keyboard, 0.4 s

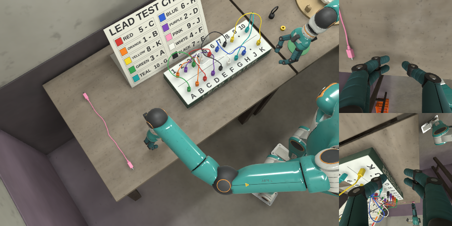R 454 1232 664, -41 90 -15, 34 0 -94, 36, tips 0 -27 146, 12 26 147, -12 26 147. L -48 1285 316, -1 100 -7, 82 5 57, 26, tips 0 22 145, 12 -21 147, -12 -21 147. Base. Camera 1351, 0 95 32, 100 0 0

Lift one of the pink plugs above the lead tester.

B 16 58 0.0
